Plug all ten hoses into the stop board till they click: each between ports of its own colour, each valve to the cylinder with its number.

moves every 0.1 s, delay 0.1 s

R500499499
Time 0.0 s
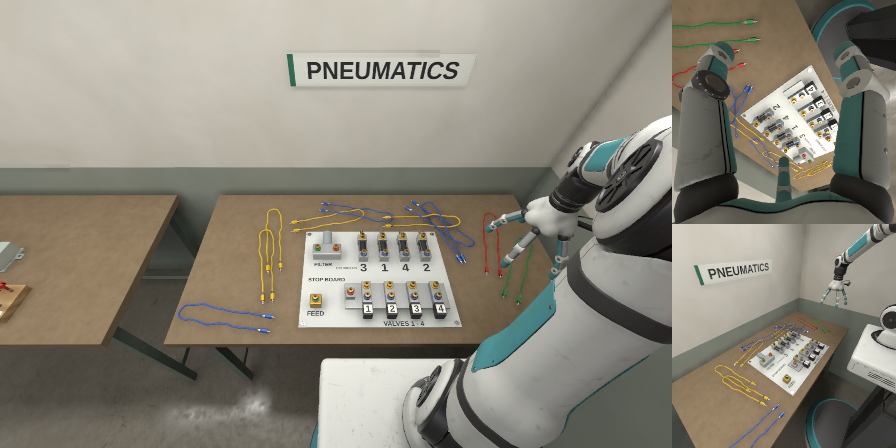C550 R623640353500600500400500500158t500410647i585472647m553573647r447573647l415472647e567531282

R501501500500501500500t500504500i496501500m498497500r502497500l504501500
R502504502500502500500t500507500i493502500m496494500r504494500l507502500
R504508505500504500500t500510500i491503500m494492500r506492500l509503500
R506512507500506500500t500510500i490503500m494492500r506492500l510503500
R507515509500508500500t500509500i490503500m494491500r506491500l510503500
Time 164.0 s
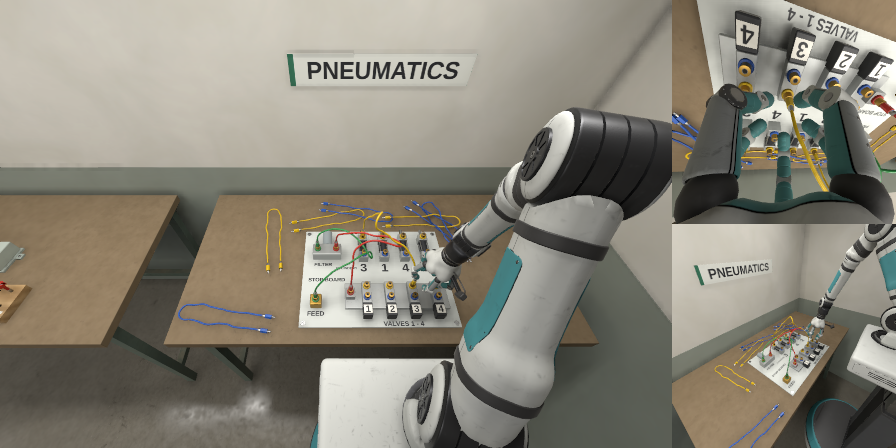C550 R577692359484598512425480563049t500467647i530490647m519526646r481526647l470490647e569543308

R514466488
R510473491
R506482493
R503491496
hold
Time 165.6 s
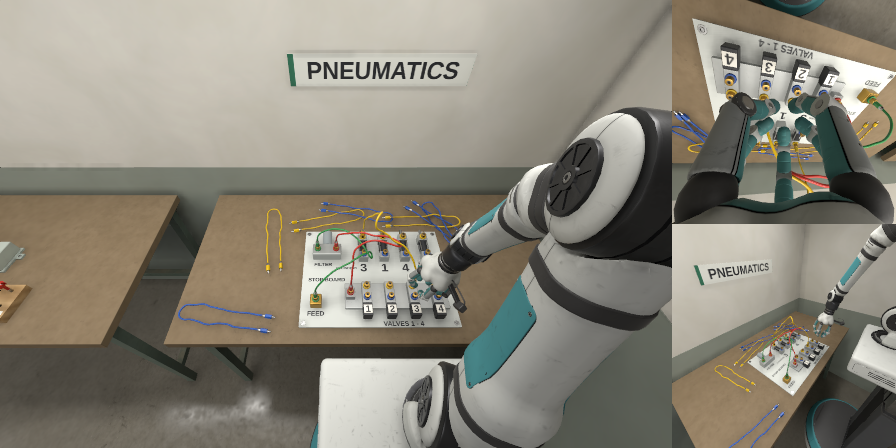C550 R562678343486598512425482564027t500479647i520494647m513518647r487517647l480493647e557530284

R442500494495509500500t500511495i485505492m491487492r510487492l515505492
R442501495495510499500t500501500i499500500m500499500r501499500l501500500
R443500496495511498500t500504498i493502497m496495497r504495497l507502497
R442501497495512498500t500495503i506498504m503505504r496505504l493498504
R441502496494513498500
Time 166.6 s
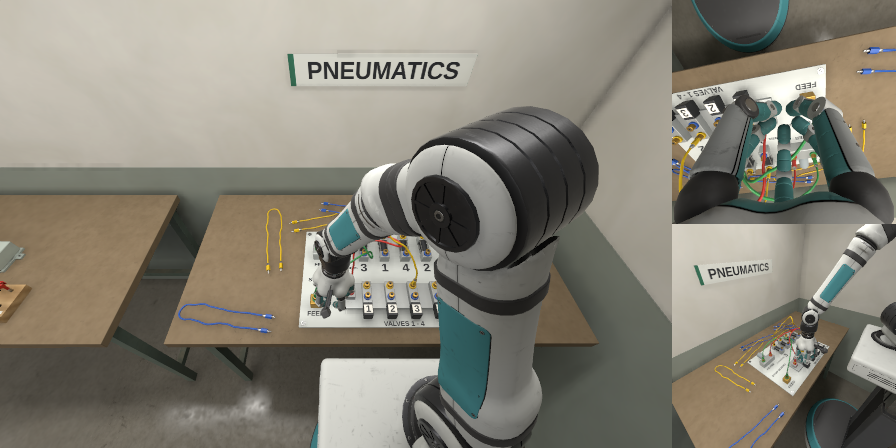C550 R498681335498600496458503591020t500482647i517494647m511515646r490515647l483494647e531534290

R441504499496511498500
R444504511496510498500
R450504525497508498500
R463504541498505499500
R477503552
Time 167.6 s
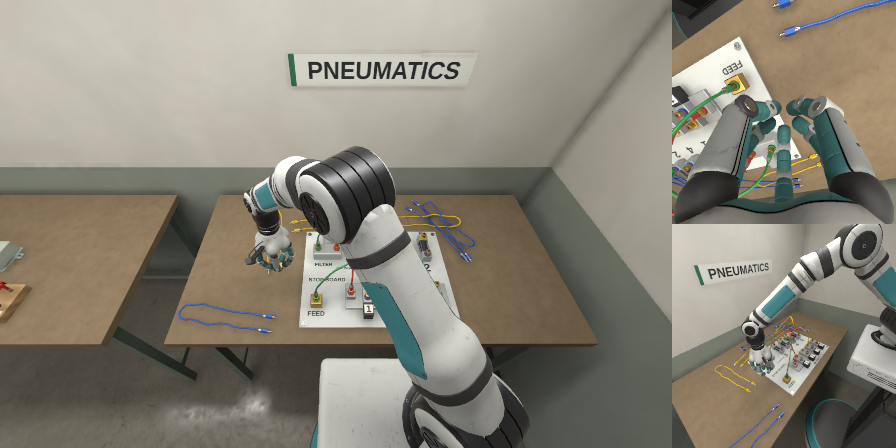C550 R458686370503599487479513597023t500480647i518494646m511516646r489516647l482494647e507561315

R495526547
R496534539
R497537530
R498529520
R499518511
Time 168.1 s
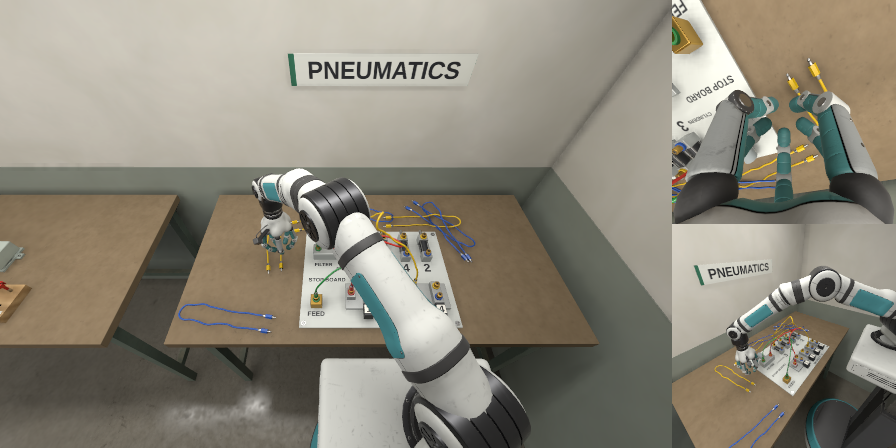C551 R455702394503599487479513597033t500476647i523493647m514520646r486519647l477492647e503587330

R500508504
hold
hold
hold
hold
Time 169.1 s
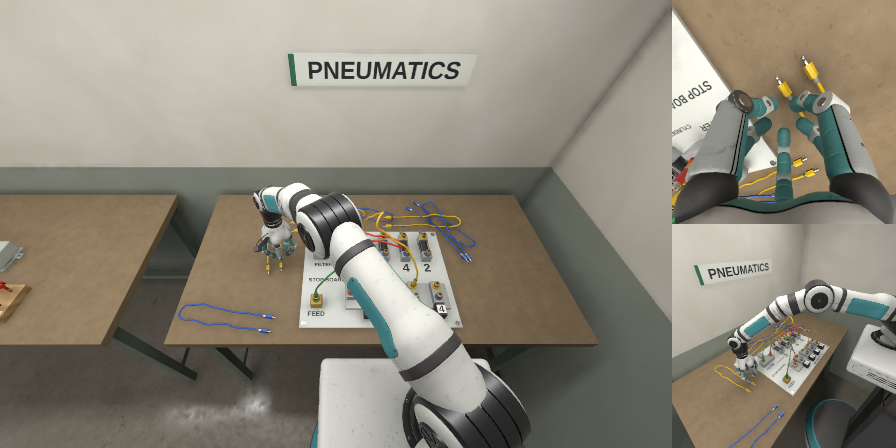C550 R452714394503599488482512598033t500476647i523492647m514520646r486519647l477492647e501596331

R497525490500501501500
R498519495500501501500
R500513498
R501508499
R502505499
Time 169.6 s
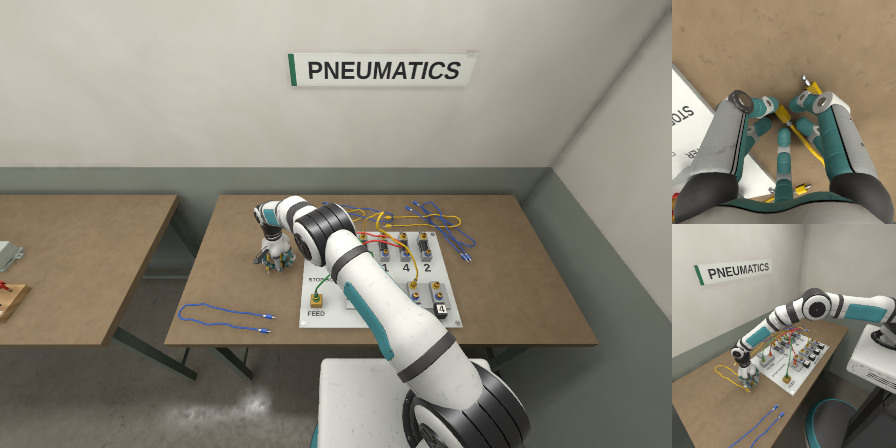C550 R451725391502599488485512598033t500475647i523492647m514520646r486519647l477492647e499602331

R501503499
hold
R501502499t500501499
Ri498501500m499500501r501500501l502501500
Ri495502500m498497501r503497501l505502500
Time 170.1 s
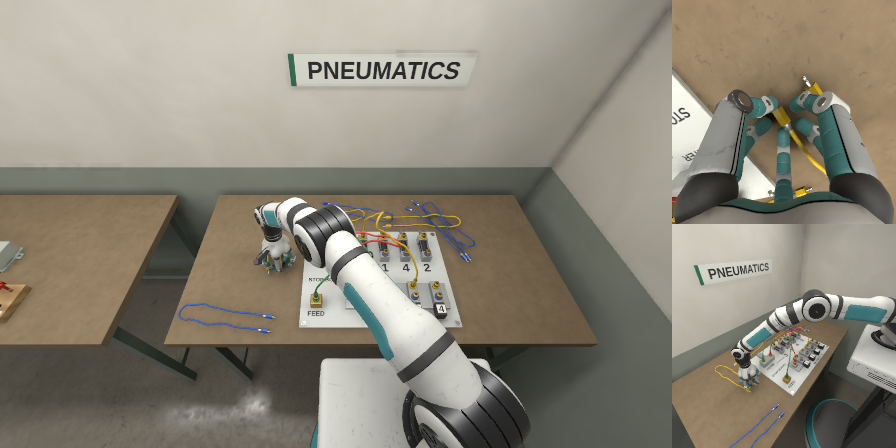C550 R450726391502599488485512598032t500475647i523492647m514519646r486518646l477492647e499604332

Rm497497501
Rt500500501i495501500m497497500r503497500l505502500
Rt500500501i495501500m497496500r504496500l506502500
Rt500500501i495501500m497496500l506502500
R502502497t500500499i495502499m497496500r503497500l506502499
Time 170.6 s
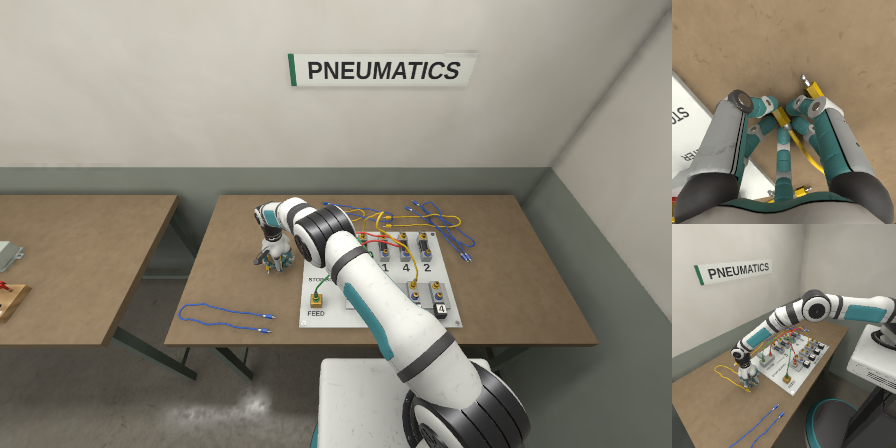C550 R450726391502599488485512598024t500475647i517494647m511514646r490514647l483495647e499604332

Rt500500499i495502500m497496500r501500500l506502499
Ri495502500m499500500l501500499
Rt500503499i498501499m498498499r502498499l504501498
Rt500506498i494502495m496494496r505494496l509503495
Rt500509497i490503493m493490494r507490494l514504493
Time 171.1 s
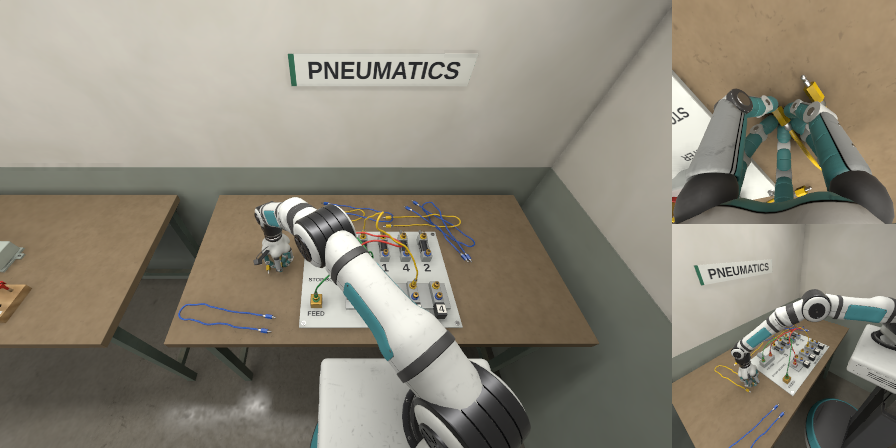C550 R450726391502599489485512598021t500475646i513496647m509512647r491513647l485496647e499604332

Rt500510496i488504493m492490493r508489493l514504492
R501499498
R502496498
R502494498m492490493
R501490499
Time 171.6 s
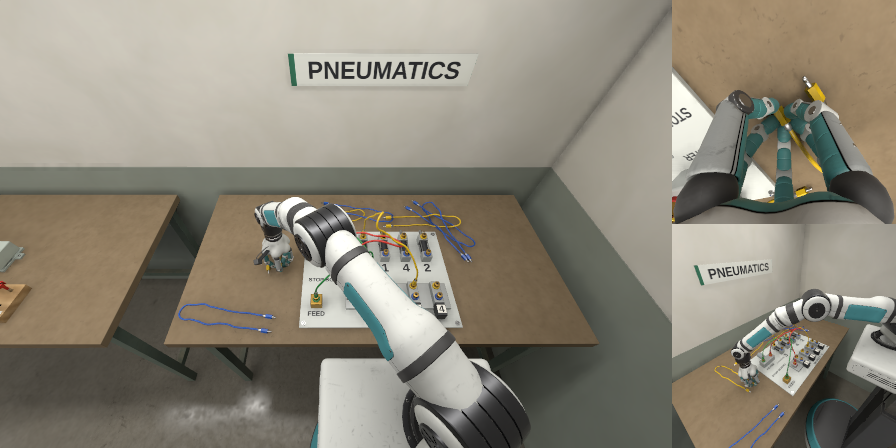C550 R451725391502599488485512598018t500477646i513496646m509511646r492512646l487496647e499603331

R501490499
R501492499
R501495499
hold
hold
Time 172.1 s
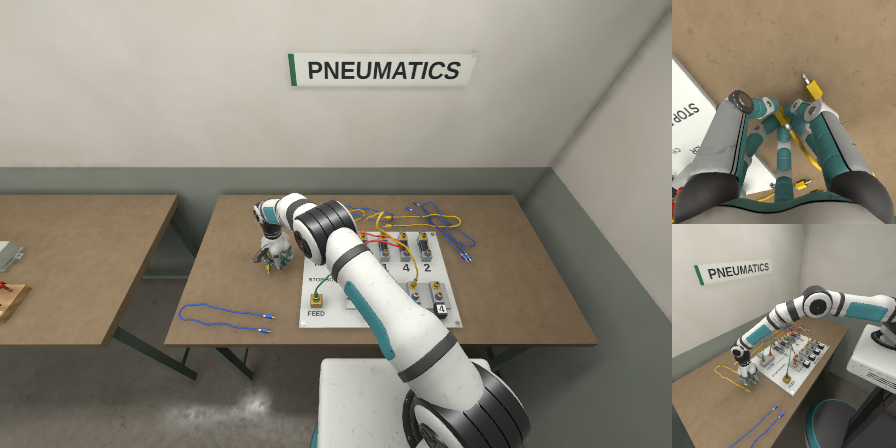C550 R451722391502599488485512598018t500477646i513496646m509511646r492511646l487496647e499600331

hold
hold
hold
R502498499
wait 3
R501497498t500515492i480506486m487483486r512483487l522507485
R501496498t500524486i469510474m480474475r519474475l533510473
R501495499t500527483i466511469m478471470r521471470l536512468
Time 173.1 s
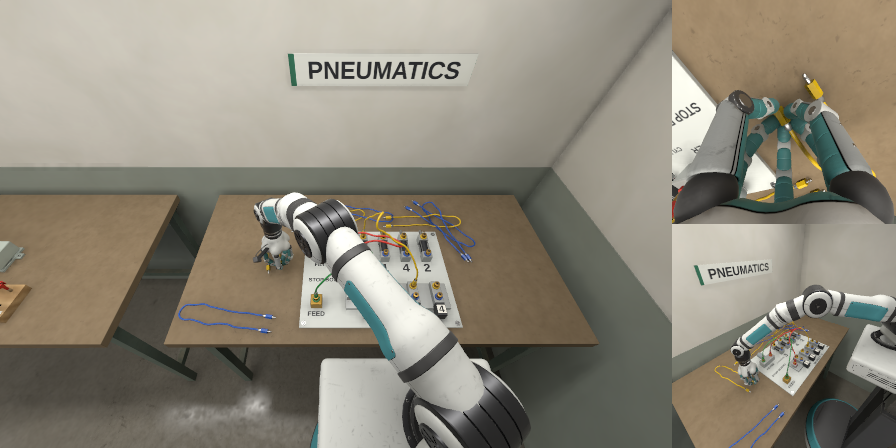C550 R451721391502599488485512598017t500477646i512496646m508510646r492511646l487496647e499600331

R501494499i466511470r521471471
R501491499
R501488499t500521486r517475475
R501485499
R501483499
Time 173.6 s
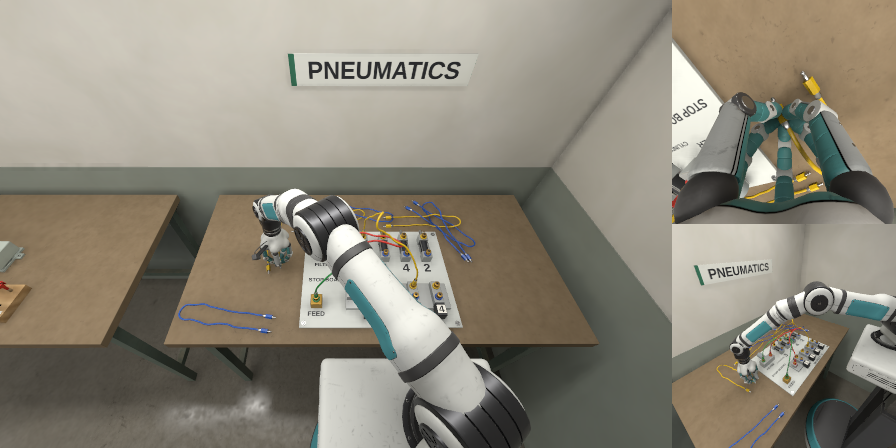C550 R451717391502599488485512598009t500482644i511495645m507508645r496508643l488495646e500597331

R501485499
R501488499
R501493499
hold
hold
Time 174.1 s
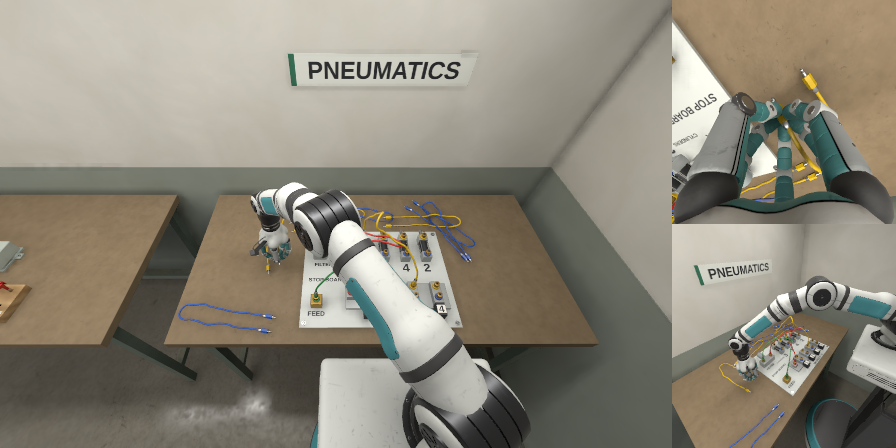C550 R451712391502599488485512598009t500482644i511495645m507508645r496508643l488495646e500592330

hold
Rt500519488i470511474m481475475r516477478l533512472
Rt500514492i476509482m485481483r512482486l526509480
Rt500508496i483507489m489487490r507488492l519507487
Rt500505498i487506493m491491493r505492495l515506491
Rt500503499i490505494m493493495r503494497l512505493
Rt500501500i493504497m495496497r501497499l508504496
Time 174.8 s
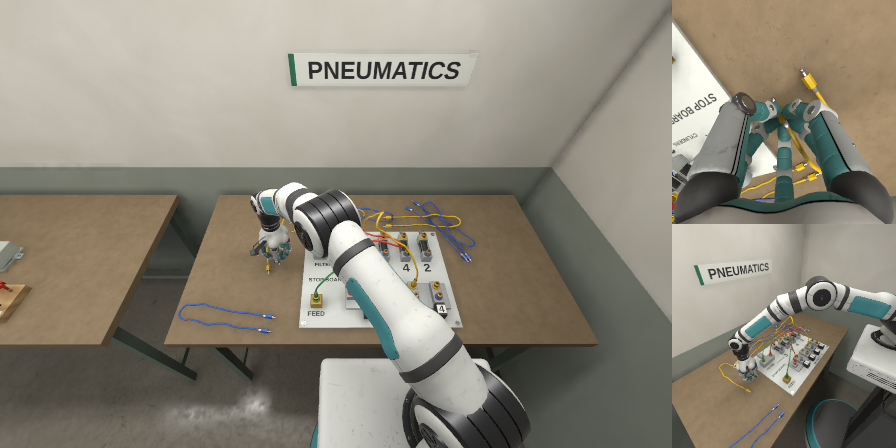C550 R451712391502599488485512598011t500482644i512495646m508509645r495508644l488495647e500592330

Ri493504496r502496498l509504495
Rm495495496
Rt500502499i492504496l510504495
hold
hold
R501502500m494494496
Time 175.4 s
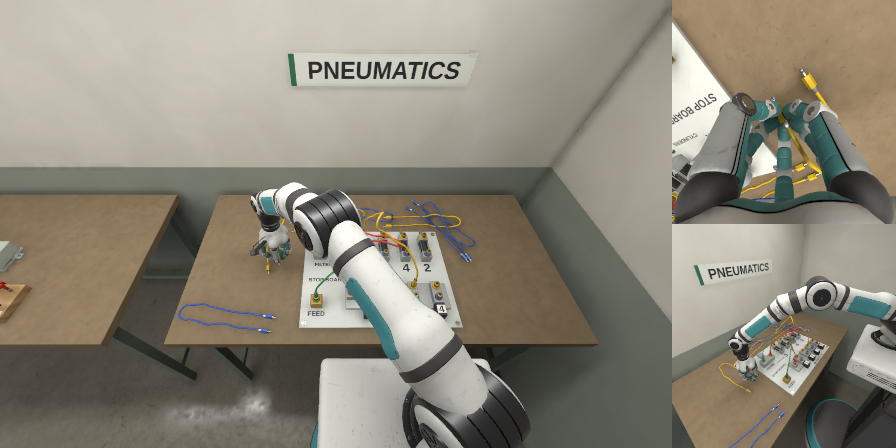C550 R451712391502599488485512598012t500481645i512495647m508510646r494509645l487495647e500592330

R501506501
R501512502
R500517504
R500517505
R500516504
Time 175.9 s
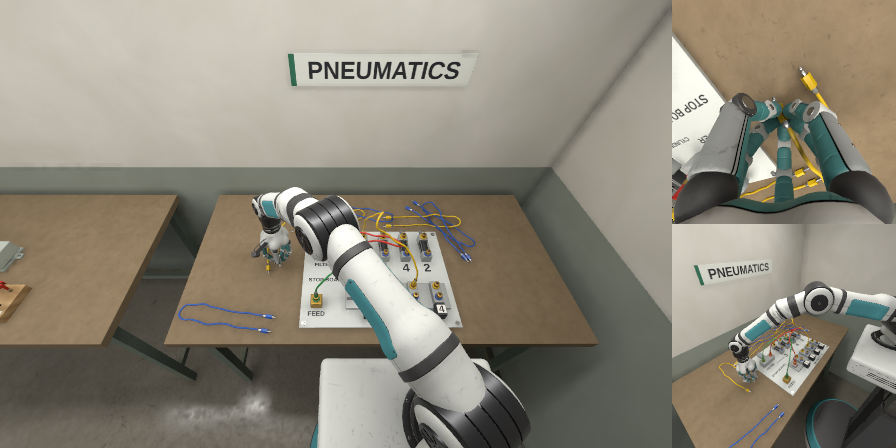C550 R451717392502599488485512598011t500482645i512495647m508509646r494509645l487495648e500598331

R500512503
R501507501m495494496
R501502500t500497500i498501497m499499497r499501499l503502496
Rt500491502i510498500m506509500r492510502l491498499
Rt500486502i518495500m510516500r487517502l483495499
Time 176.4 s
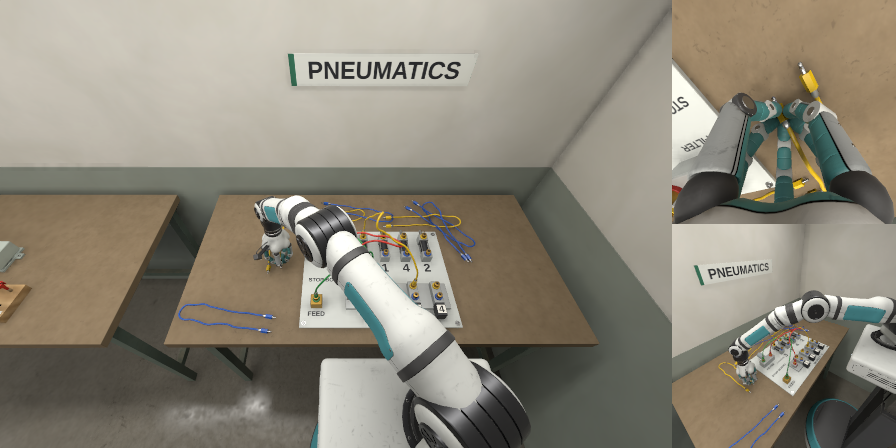C550 R450723394502599488485512598013t500481644i513495646m508510646r494509645l487495647e499605332

Rt500487502i519494500m511516501r488517501l481494500
Rt500493501i513496501r492511501l487496501
Ri506498500m504505500r497505500
hold
hold
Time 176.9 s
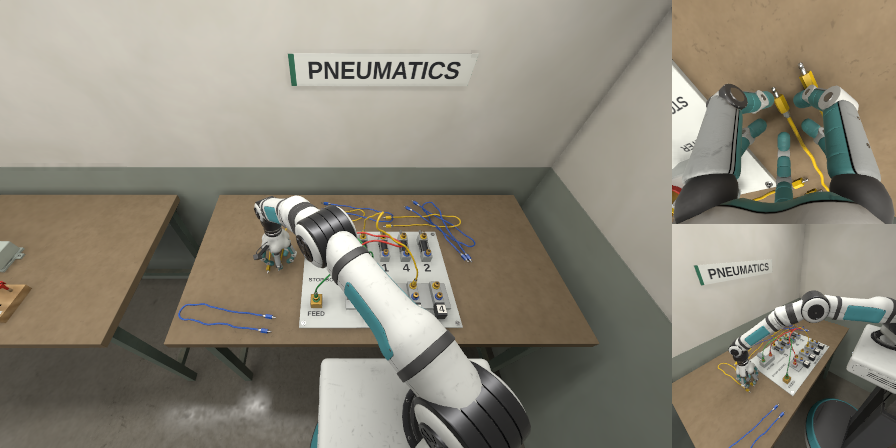C550 R450723394502599488485512598050t500467647i531490647m519526646r481526646l469490647e499605332

hold
R501493499
R501486499
R502476499
R503470499t500503499i499500500m499500500r501499500l502501499
R507470503t500506499i496501500m498497500r502496500l505502499
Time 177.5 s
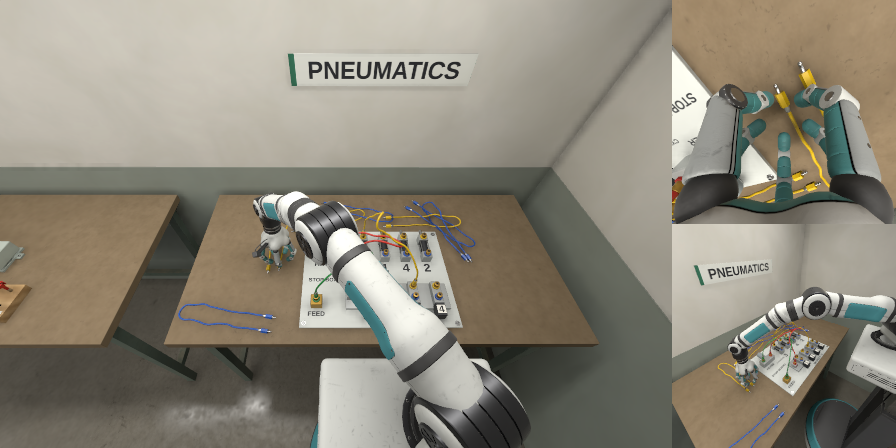C550 R450718394502599488485512598050t500467647i531490646m519526646r481527646l469490647e500600331

R511474505t500506500l505501500
R512483506i496502500m498497500r503496500l504501500
R510491505t500504500i496502500m498497500r503496500l504501500
R506496502i496502500m498497500
Ri496501500m498497500l503501500
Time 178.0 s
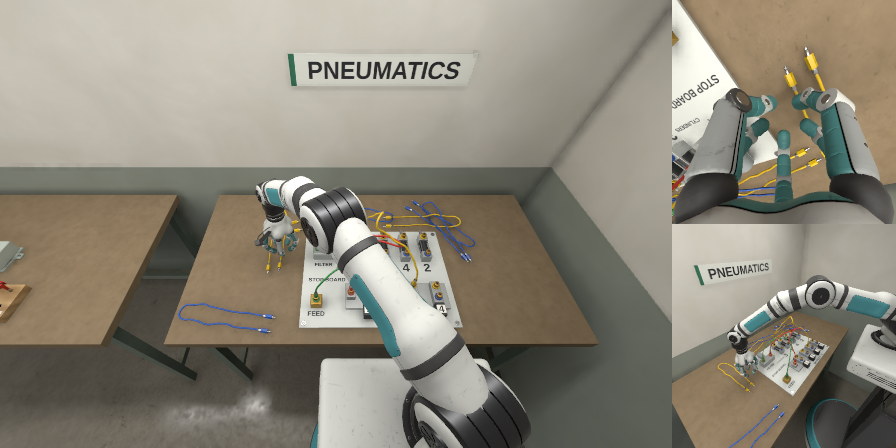C550 R455707397502599488485512598039t500474647i527491647m517523646r484522646l474492646e503592332

R501499499t500502499i497501499m499498499r502498499l502501499
Rt500508496i490503495m494492495r507491495l510503495
Rt500500501i499500500m499499500r501500500l500500501
Rt500502500i495501499m497497499r502496499l504501499
Rt500505498i491503496m495493497r505493496l508503496
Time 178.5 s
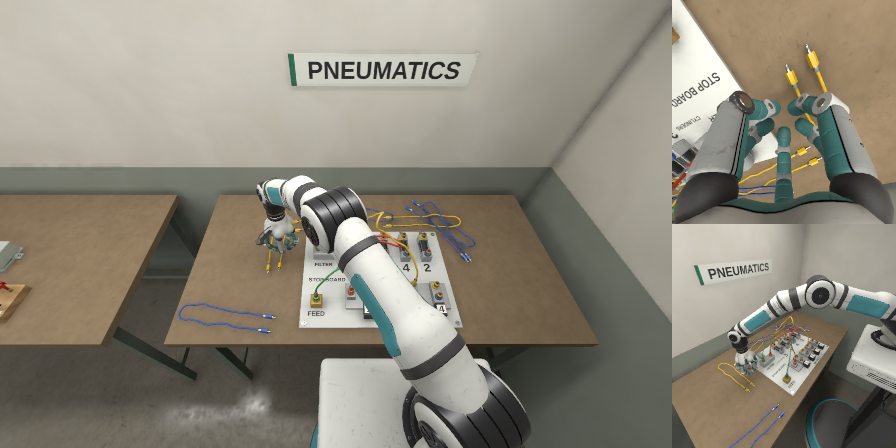C550 R455707397502599488485512598024t500480644i519494644m513517644r489516644l481494644e503592332

Rt500497501i503499502m501502502r498503502l497499502
R500500498l495498502
R498505495500503500500
R495512492500505500500
R492519488500509500500
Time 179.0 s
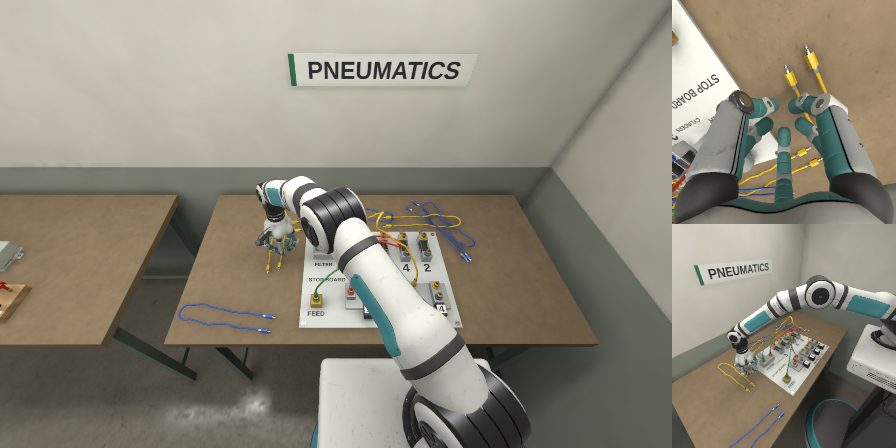C550 R454709396502599488488512598032t500476647i522493647m514519646r487519647l478493646e502594331

R491524486500511500500
R492526488501509500500
R495526491500506500500
R497520495
R500514497
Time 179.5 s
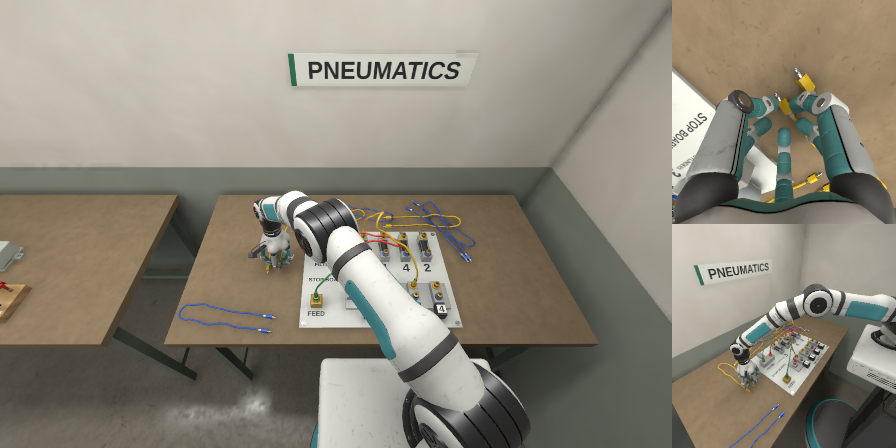C550 R450721391500599488502512599033t500475647i523493647m514520647r486520647l477492646e499600331

R501508498
R501505499
R501503500
R501504499r500501500
hold
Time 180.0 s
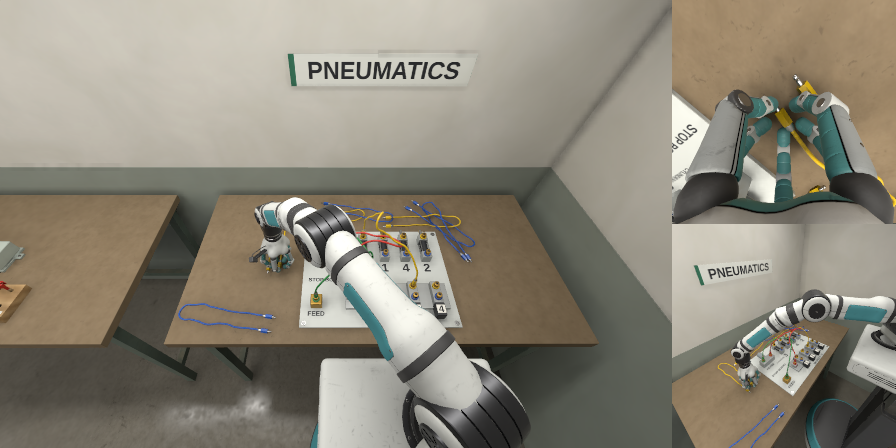C550 R449726391500599488502512599032t500475647i523493647m514519646r486518646l477492646e499604332

Rt500503500i498501500m500500501r501500501l501500501
Rt500506500i495502500m498498501r503498501l504501501
Ri494502500m498498501l504502500
Rt500506500i494502500m498497501r503498501l506502500
Rt500507499i494502499m498497500r500502500l506502499
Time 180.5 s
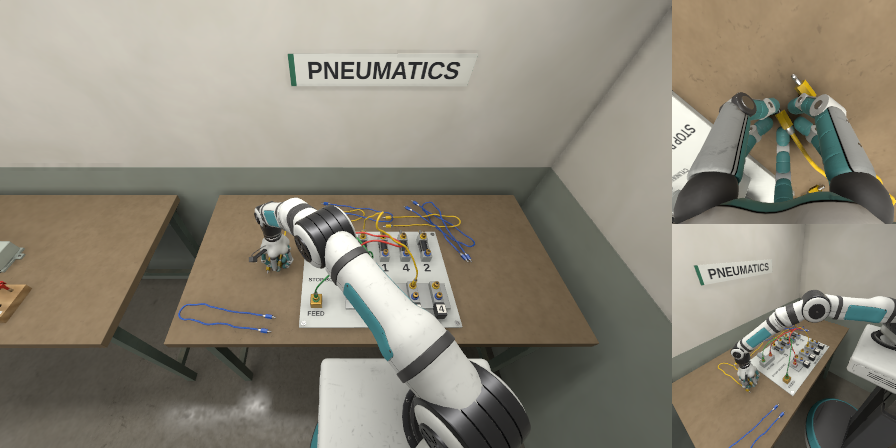C550 R449726392500599488502512599026t500478647i519494647m512517646r487516646l479493647e499604332

Rt500507499i494502499m500501500r500502500l505502500
Rt500508499i494502500l505502500
R503503498500500500500t500508499i495501500l505502500
Rt500508499i499500500l505502500
R502504499t500509498i500499499l502500499
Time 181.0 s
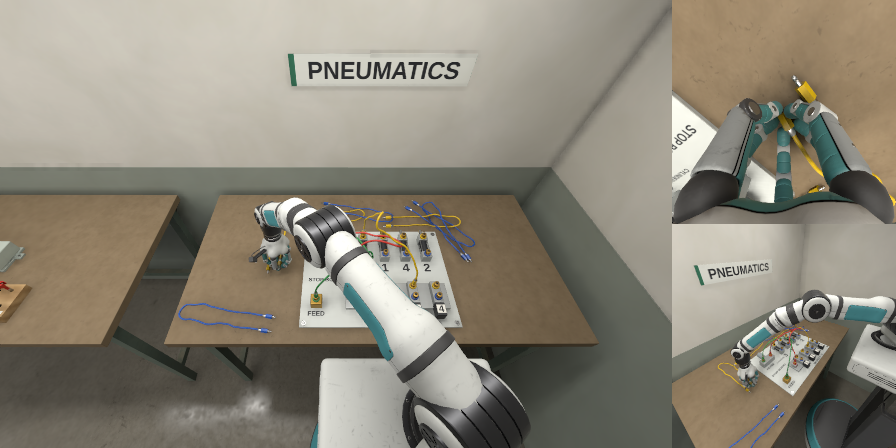C550 R449726391500599488502512599024t500484648i513497648m512518646r487518646l486496647e499604332

Rt500510498l501500499
Rt500510498m500499500
Rt500506497i498500499m499498499r502498499l503500499
Rt500509495i493502497m496494497r505494497l508502497
Rt500509494i489503495m493491495r508491495l512503494
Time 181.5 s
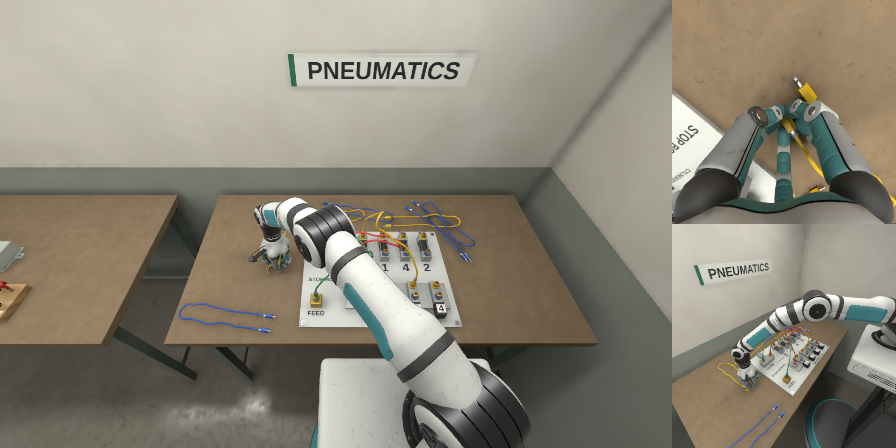C550 R449726391500599488502512599021t500490649i513496646m513518647r486518647l488497647e498604332

Rt500510494i488503493m491490494r509490494l513503493
Rt500508495
R502500497m493493495r507493495
R502497497
R502493498
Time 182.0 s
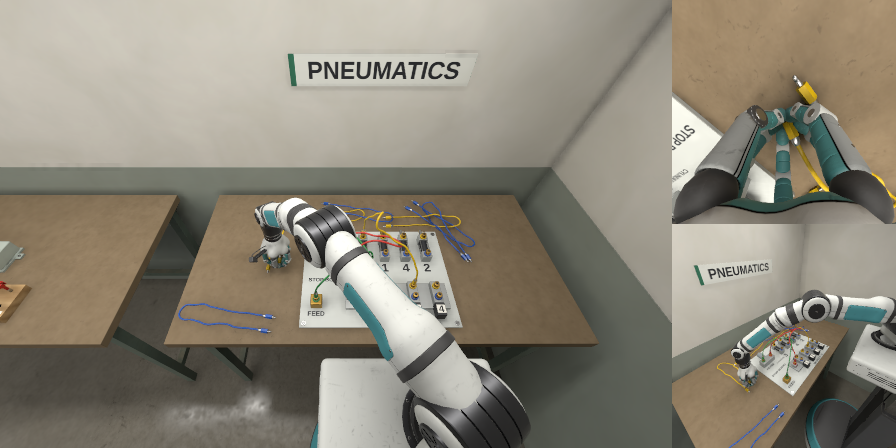C550 R449726391500599488503512599013t500493646i510499645m512513645r488514645l490499646e499604332

R502490499
R501490499
R501492499
R501495499
hold
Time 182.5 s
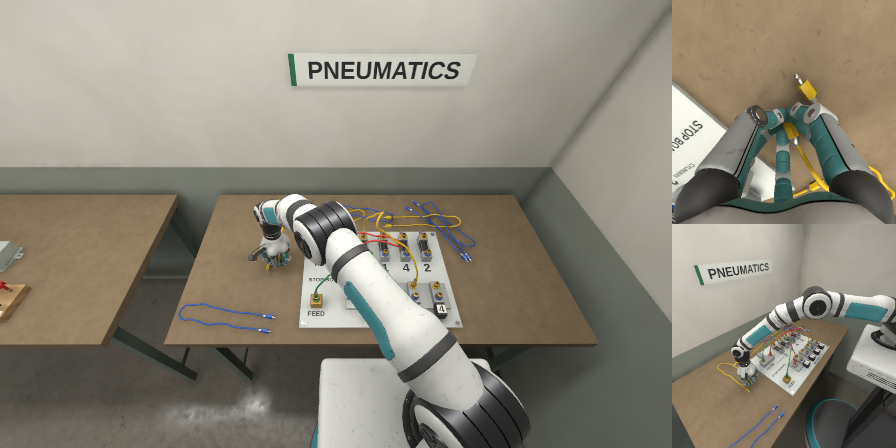C550 R449723391500599488502512599013t500493646i510499645m512513645r488514645l490499646e499601331

hold
R501503500
R501507500
R502508499
R501505499500500501500t500505497i492501496m494495497r505496497l508501496
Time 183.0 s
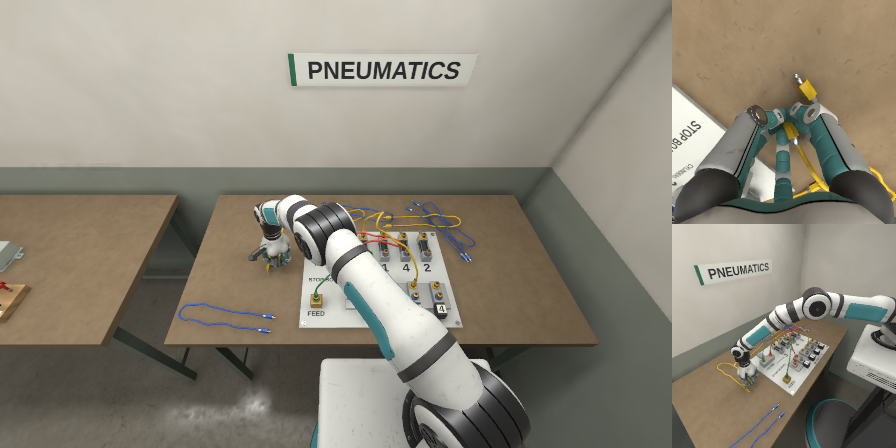C550 R450724391500599488502512599013t500493646i510499645m512513645r488514645l490499646e499602331

R501501499t500502499i497500499m498498499r502498499l503500499
Rt500499500i501500500m500501500r500501500l499500500
hold
Rt500499499i501500499m500501499r500501499
Rm500501499r500501499l499499499
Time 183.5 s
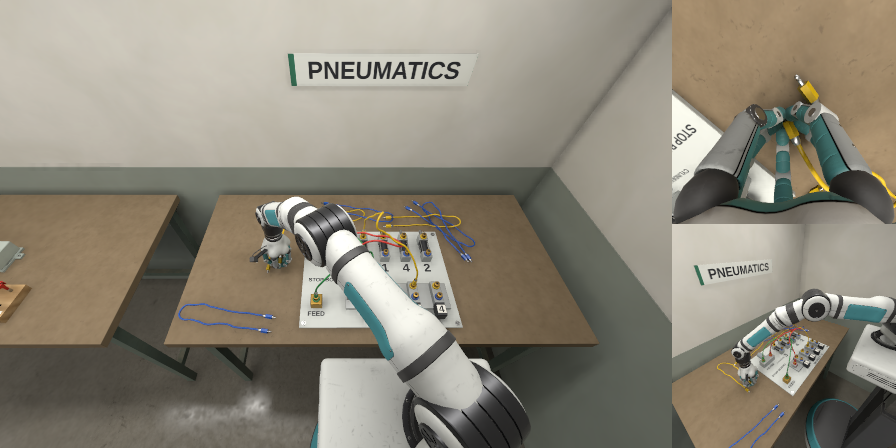C550 R450726391499599488502512599017t500491646i512499646m513515646r487515646l488499646e499603332

Rt500497500i502499500m501502500r498502500l498499500
Rt500492500i506497500m504507500r496507500l493496500
R501499499t500484501i510495501m506511501r493512501l490495501
Rt500482501i512494502m507513501r492514501l488494501
Rt500485501i513494502m507511501r493512501l487494501
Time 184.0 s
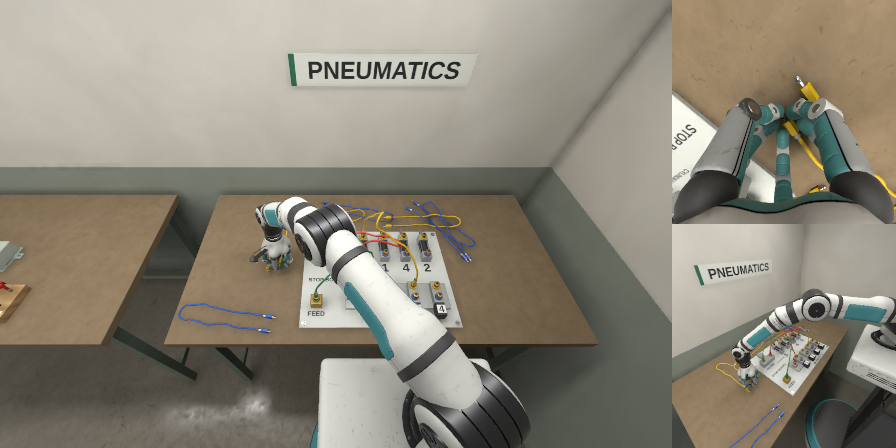C550 R450726391499599488502512599031t500483646i516497645m517520646r483521645l483496646e499603332

Rt500491500i511495501m507512501r493512501l489495500
Ri507497500m506510501r494510501l493497500
Rt500498500m506509501r495509501
Rr496507501
hold
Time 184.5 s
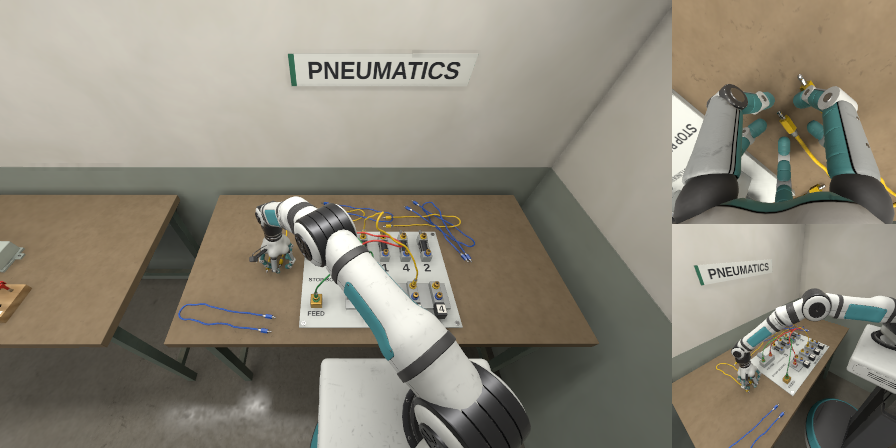C550 R450725391499599488502512599060t500468647i530490647m524533646r476534646l470490646e499603332

Rr497504501
hold
Rm502503501r498503502
R501500498m501502501r498502502
R501494498
R502486499m500500501r499501501
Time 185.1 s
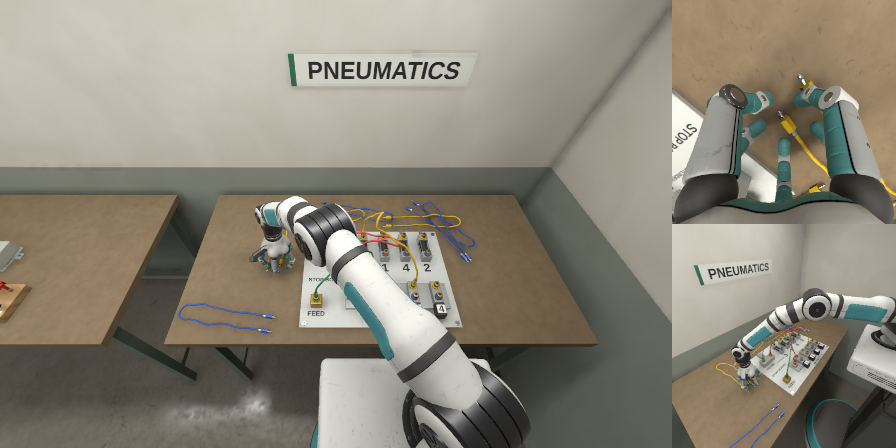C550 R449725391499599488502512599065t500468647i531490647m526536647r474536647l469490647e499603332

R502474500m498497500r501498500
R503465501t500502500i498501500m499498500r502497499l501500500
R508465506t500505500i495502500m497496499r504494499l505501500
R513472511499500499500t500505500m496494499r506492499
R513483512t500505500i495501500m494491500r507491500l505502500
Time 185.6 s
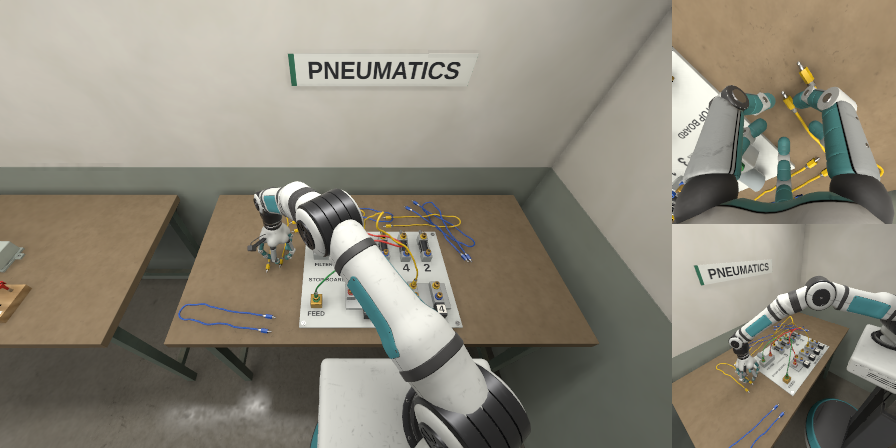C550 R452710393499599488502512599059t500471647i528491647m524534647r476533647l471490647e501593331

R511491510t500504500i496501500m493490500r507490500l504502500
R506496504m493490500r507491500
R502498500t500505499i494502498m497496498r503495498l506502498
Rt500514493i481506490m490486491r510486491l519506490
Rt500499500i500500501m499498500r501498500l500500501
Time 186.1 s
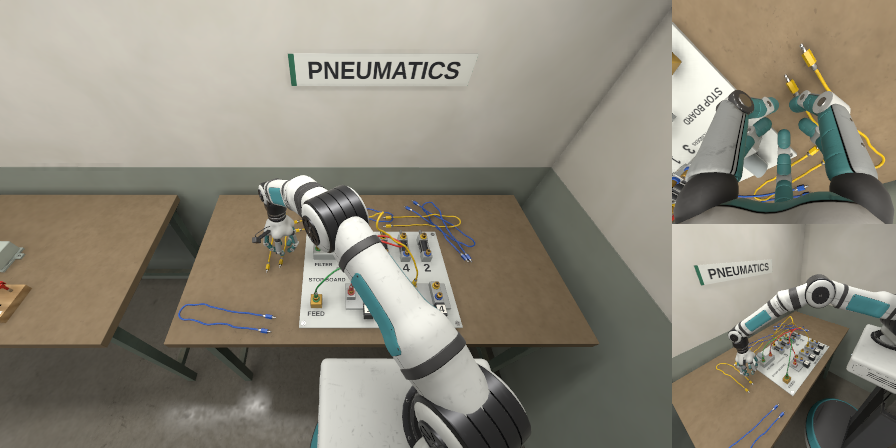C550 R455707397500599487503513599035t500477646i522493646m516522646r485521646l478493646e504592332

Ri505499502m500499502r500500502l496499502
Rt500492504
hold
Rl498499501
R501500499
R499505498
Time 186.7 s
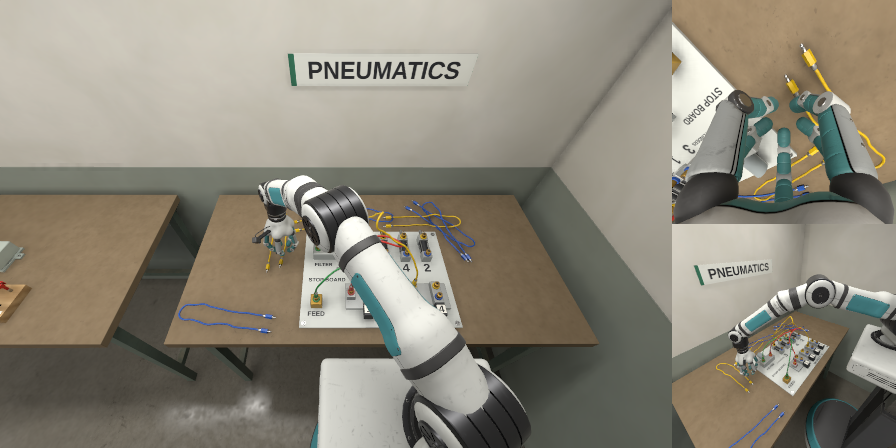C550 R455707397500599487503513599033t500475647i523493646m515520646r486519646l478493646e504592332

R496512496500501500500
R493520495501502500500
R491525494501502501500
R493526495501502501500
R496524496
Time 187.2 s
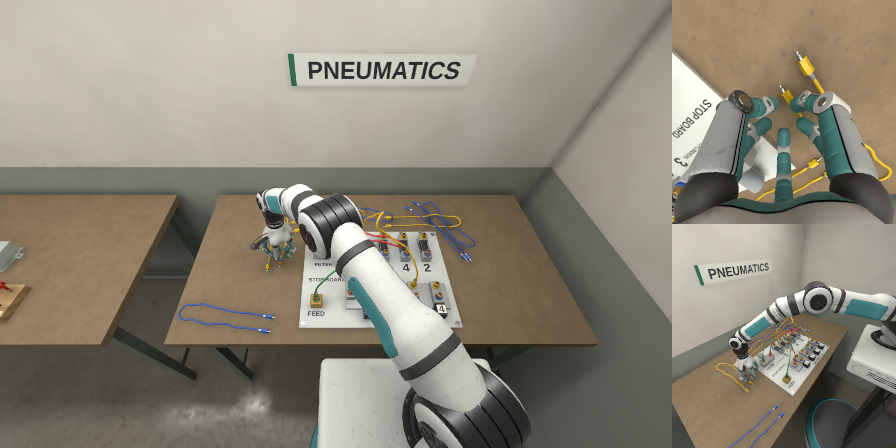C550 R452716395500599488505512599033t500475647i524493646m515520646r486519646l477493647e501598332

R498518498500501500500
R500513499
R501508499
R501505499
R501503499t500501499
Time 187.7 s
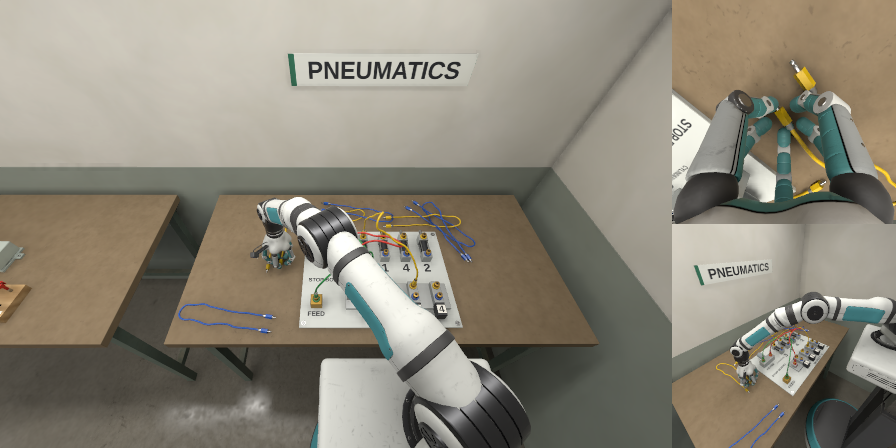C550 R450726395500599488506512599033t500475647i524493646m515519646r486519646l477493647e500607333

R501504498m500501501
Rr500502501
Rt500502500i498500500m499501501r501501501l502501500
Rt500505500i495501500m498498501r503498501l505502500
Rm498498501
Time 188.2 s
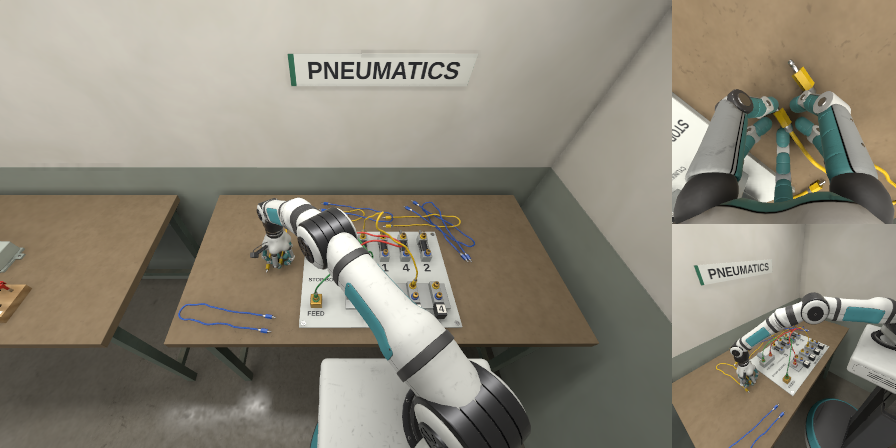C550 R450726395499599488506512599031t500476647i523493647m514518646r485518646l478493647e500607333

Rt500505500i495501500m497497501r503498501l505502500
Rt500506500i495502500m497497501r503497501l506502500
Ri495502500m497497501r500502501
Rt500507499i495502500m497496500r500502500l506502500
Rt500503499i495502500m500500499l506502500
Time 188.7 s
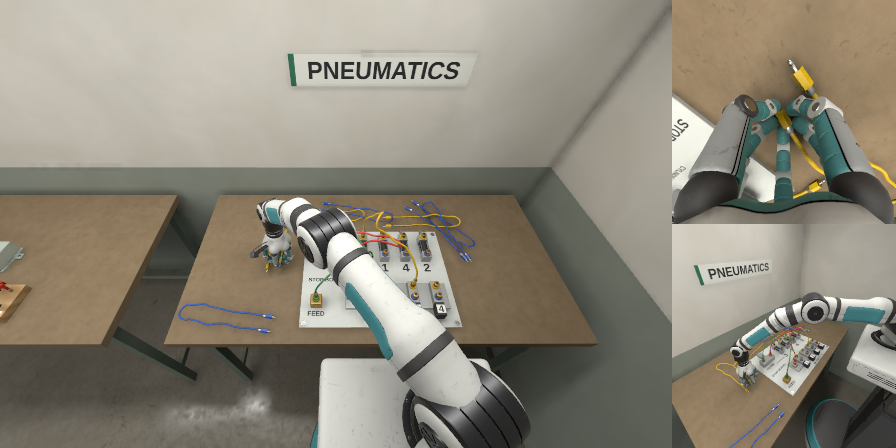C550 R450726395499599489506511599023t500480648i516495647m511515647r488515647l485495647e500607333

R503505497i495502500l501500499
Rt500502498i494502499
Rt500506498i497501498m497496499r502498499l506501497
Rt500509496i492502495m494492496r505494497l511503495
Rt500512494i488503492m492489493r507490494l516504492
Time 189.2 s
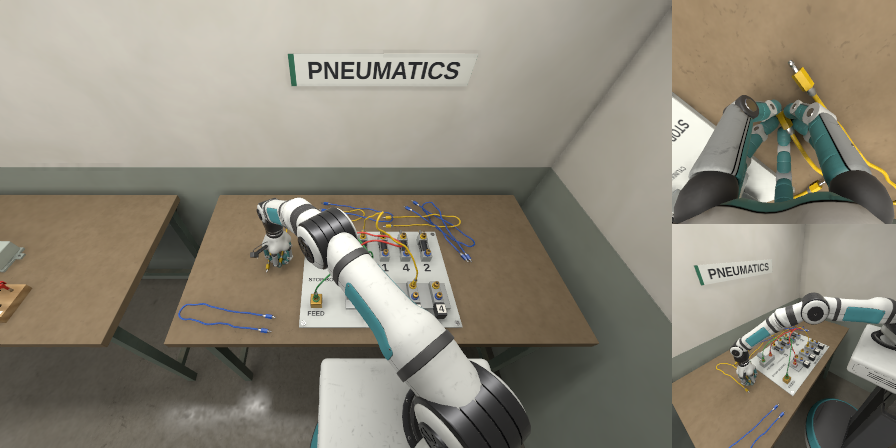C550 R450726395499599488506512599023t500481648i512497648m511515646r487517646l486496647e500607333

Rt500512494m492489493r508490494
Rl515503492
R502501499m492491494
R502498499m492492494
R502495499
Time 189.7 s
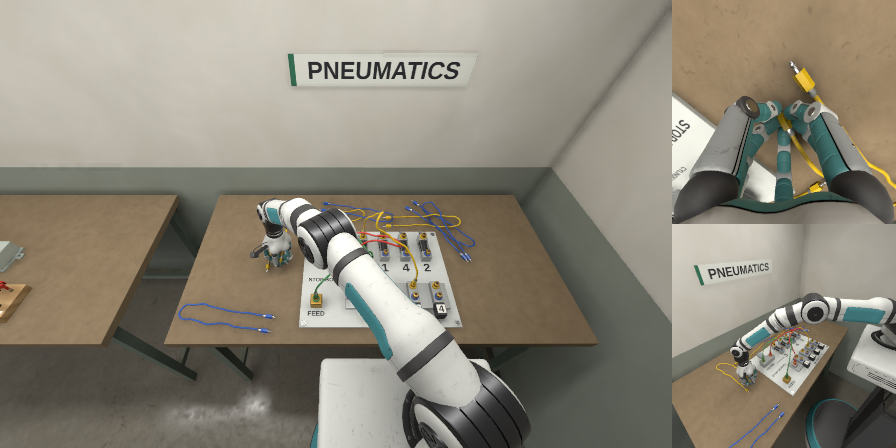C550 R450726395499599488506513599020t500482647i512497646m510512646r488516646l487497647e500608333

R502493498
R501490498m491492494r508490494l516503491
R501490499
hold
R501498499
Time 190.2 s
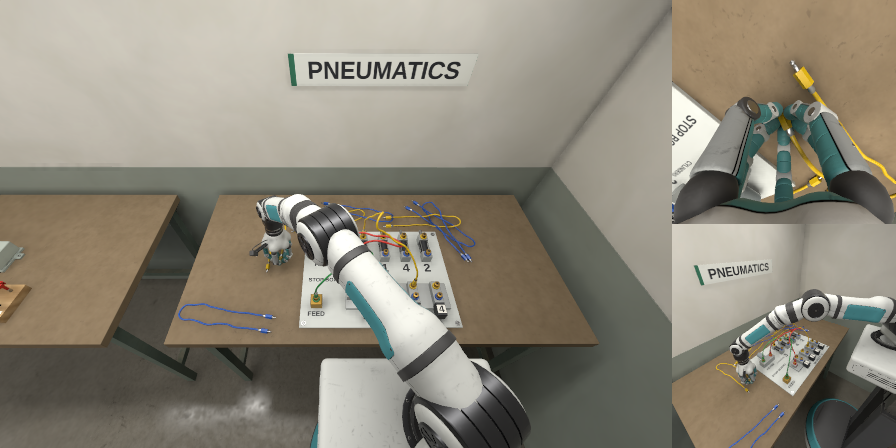C550 R450723395499599488506512599019t500484647i512497646m510512646r488516646l488497647e500604332

hold
hold
R501497499t500512494i485503491m488490492r510487492l520503488
R501496499t500520488i474507482m481481483r517478483l530507478
R502495499t500527481i466509471m476473472r522471473l538509466
R502494498l538509466
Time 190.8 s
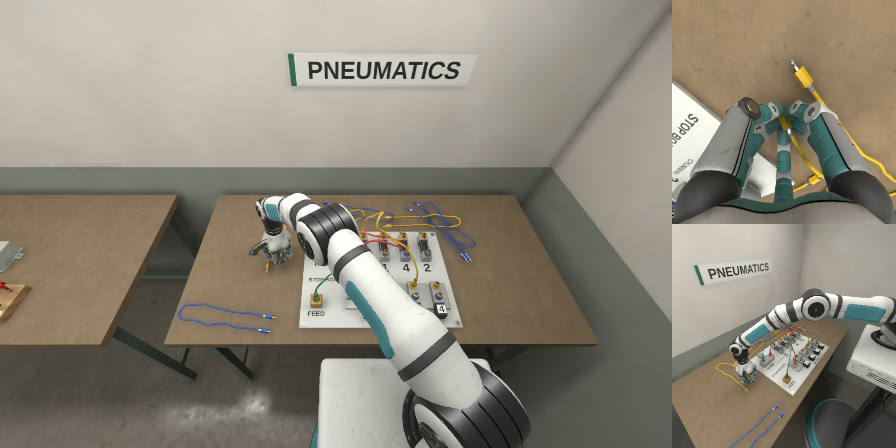C550 R450722395499599488506512599017t500484647i511497646m510512646r489515646l488497647e500603332

R501491499t500519485m476475471r522479476l535510468
R500488499t500518486i470507474m476475472r523481477
R501485499i470507475
R501483499
R501484499i470506475r524481477
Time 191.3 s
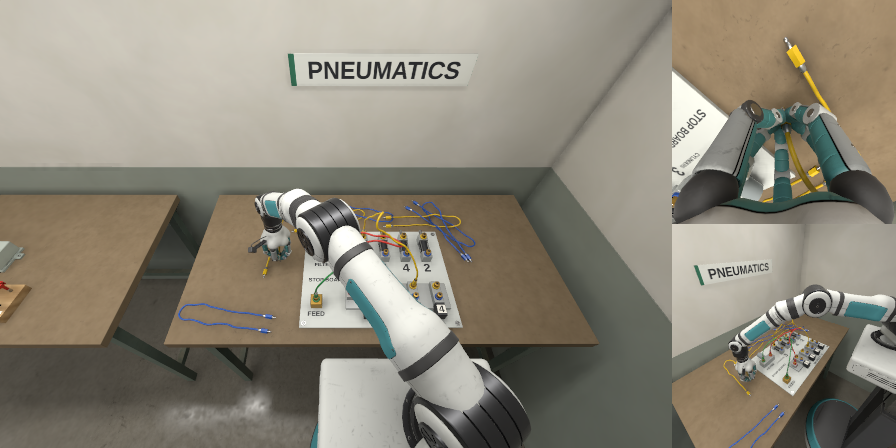C550 R450717395499599488506512599008t500493642i509498644m509510645r489509644l491497645e501599332

R501488499r524482477
R501493499l535509468
Rm476474471r525482477
Ri470505475
hold
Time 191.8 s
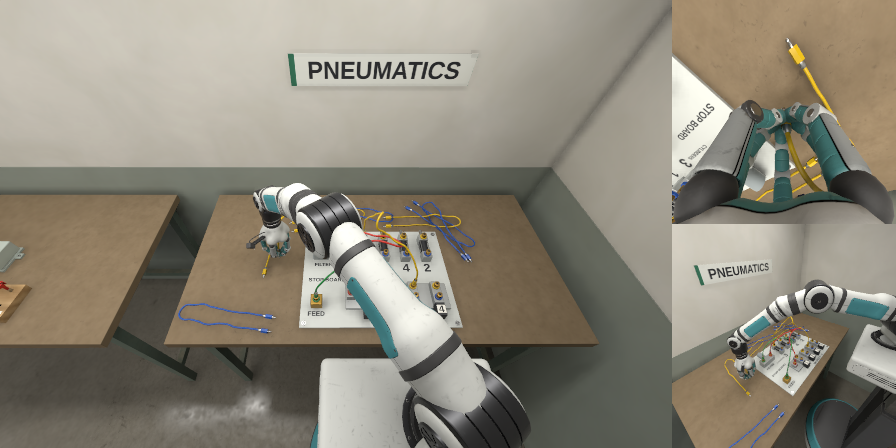C550 R450712395499599488506512599008t500493642i509498644m509510645r489509644l491497645e501596331

Rr525483477
Ri470505476r526483477
R501498499t500517488i471504478m477476473r525484479l534509470
R502491502t500513491i475502482m479479478r523488483l530507475
R504482506t500511493i478501486m480482482r521491487l527506479
